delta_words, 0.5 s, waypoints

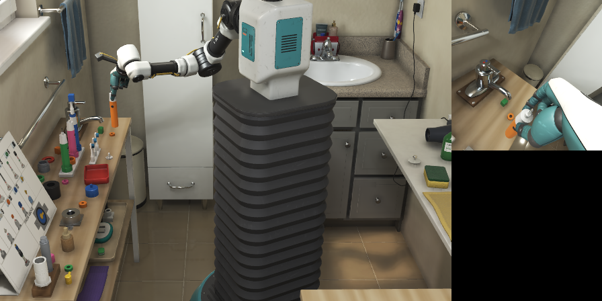R -435 843 2178, -26 96 -6, -23 0 97, 9, tips 15 29 124, 15 62 125, 7 43 67, -10 40 59, -21 40 54. Base. Camera 1040, 0 44 90, 100 0 0

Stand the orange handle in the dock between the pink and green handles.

R left 26 up 33 near 85 ccw 36 tipright 1 close 9t503526491i505472488m500501497r499502497l500501498 B500500500
